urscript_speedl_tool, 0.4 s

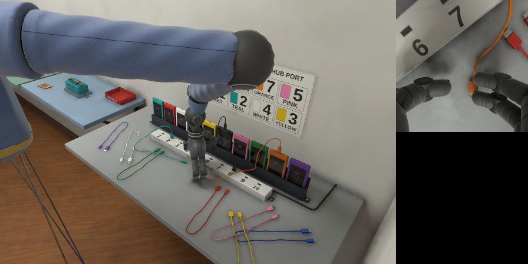R 3 787 909, 3 100 -5, 16 -5 -99, 30, tips 0 -27 158, 15 25 160, -15 26 160. Base. Camera 1661, 0 54 84, 100 -1 0

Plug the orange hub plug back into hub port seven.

speedl(in_tool([0.000, 0.020, 0.023, 0.00, 0.00, 0.00]), a=5)
rq_move(206)
set_thumb([0.000, 0.000, 0.000])
set_index([0.000, 0.000, 0.000])
set_middle([0.000, 0.000, 0.000])
set_base([0.000, 0.000, 0.002])
